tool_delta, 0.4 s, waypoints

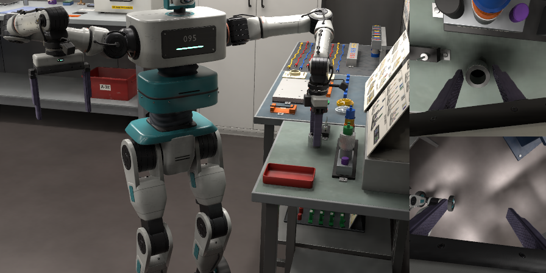R -401 525 1524, 0 100 0, -89 0 -45, 128. L 379 744 1844, 1 100 0, -2 0 -100, 64. Base. Camera 771, 0 37 93, 100 1 0

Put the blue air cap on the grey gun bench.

R500500500 L505501426500500517484 B500500500
